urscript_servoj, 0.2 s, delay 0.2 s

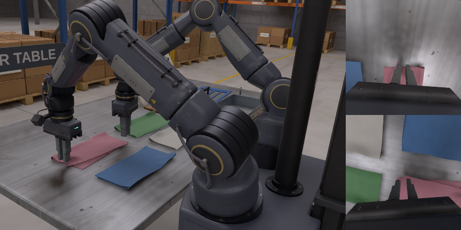R joints -19 53 -4 81 -21 54 14, 537 -66 51, 0 0 -100, -26 96 0, 16. L joints -4 53 1 76 -26 55 -67, 576 169 35, 1 0 -100, 100 5 1, 11. Torso joints 540. Base. Camera -159 743 491, 50 -80 -33, -84 -54 5
servoj([-0.3263, 0.9273, -0.0656, 1.4135, -0.3580, 0.9345, 0.2509]) # right
rq_move(218) # right
servoj([-0.0652, 0.9287, 0.0133, 1.3235, -0.4475, 0.9572, -1.1736]) # left
rq_move(230) # left
set_torso([0.540])
set_base([0.000, 0.000, 0.0000])

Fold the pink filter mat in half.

servoj([-0.2831, 0.9204, -0.0147, 1.3907, -0.4024, 0.9700, 0.0422]) # right
rq_move(196) # right
servoj([-0.0652, 0.9322, 0.0147, 1.3142, -0.4458, 0.9657, -1.1764]) # left
rq_move(185) # left
